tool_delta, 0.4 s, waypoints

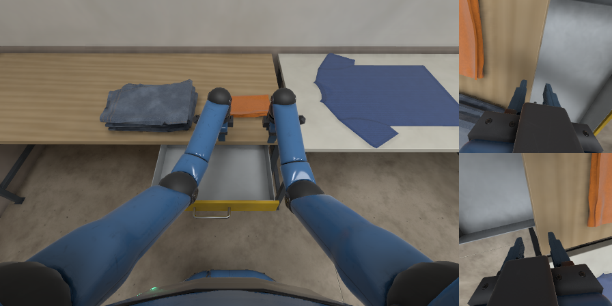R 172 679 572, -1 98 18, 0 -18 98, 51. L -32 678 572, 0 98 17, 0 17 -98, 36. Base. Head 0 55. Camera 1545, 0 82 57, 100 0 0

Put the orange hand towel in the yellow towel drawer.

R500500500 L500500500 B518500500 E501500
